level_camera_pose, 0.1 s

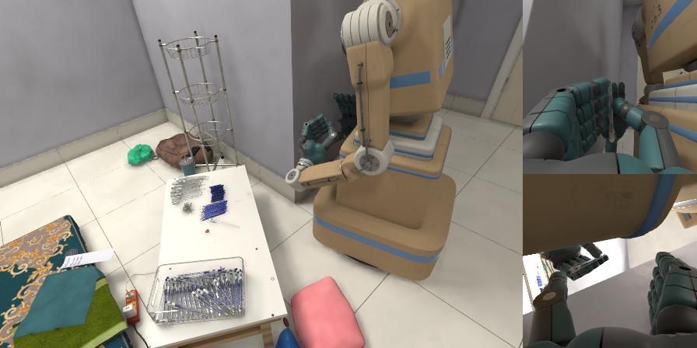R 300 600 1158, -61 -52 -60, 28 -85 45, 156, tips 0 -96 180, 43 93 184, 14 93 184, -14 93 184, -43 93 184. L 218 579 1064, 52 -49 70, 77 -8 -63, 3, tips 0 17 179, 43 -12 183, 14 -12 183, -14 -12 183, -43 -12 183. Camera 847, -5 60 80, 100 9 0
R575650540439448440528415545156t500500500i500500500m500500500r500500500l500500500 L555645516552451570577492437003t500500500i500500500m500500500r500500500l500500500

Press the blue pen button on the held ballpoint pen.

R577653541439448440528415545156t500502501 L555645516552451570577492437000t500489496i500509496m500507497r500507497l500507497
